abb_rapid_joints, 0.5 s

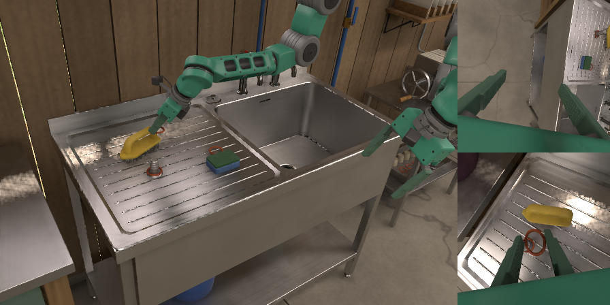R joints 39 -30 34 91 129 86 26, 276 -586 140, 3 -56 -83, -100 -6 0, 39. L joints -12 9 21 86 148 145 -84, 478 37 283, -2 -41 -91, -75 -60 29, 104. Torso joints 558. Base. Camera 1244 -138 800, -80 -18 -57, -26 96 6
T_ROB_R: MoveAbsJ [38.7,-30.3,33.7,91.5,128.9,86.3,25.9], vmax, fine, tool0;
T_ROB_R: g_MoveTo 38.7;
T_ROB_L: MoveAbsJ [-11.6,9.4,21.4,86.4,148.3,144.6,-83.8], vmax, fine, tool0;
T_ROB_L: g_MoveTo 104.0;
Set_torso [557.7];
Set_base [0.0,0.0,0.0];

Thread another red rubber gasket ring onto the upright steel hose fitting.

T_ROB_R: MoveAbsJ [34.1,-21.3,28.7,80.7,129.3,80.7,34.2], vmax, fine, tool0;
T_ROB_R: g_MoveTo 38.4;
T_ROB_L: MoveAbsJ [-11.6,9.4,21.4,86.3,148.3,144.6,-83.8], vmax, fine, tool0;
Set_base [0.1,0.0,0.0];
